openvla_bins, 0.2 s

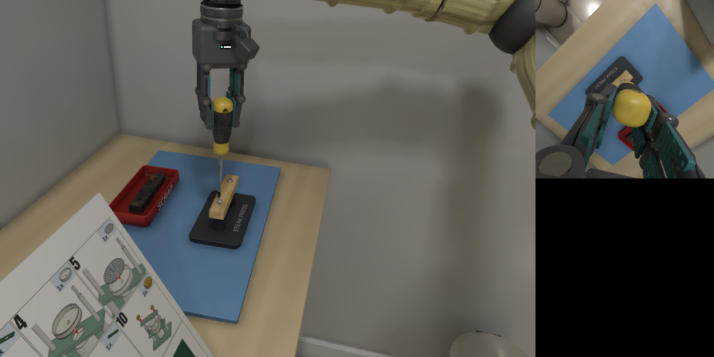R -81 -111 718, -8 85 53, -93 12 -33, 31. Base. Camera 1360, 7 -85 -53

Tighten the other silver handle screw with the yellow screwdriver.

128 128 135 126 141 135 49 128 128 128
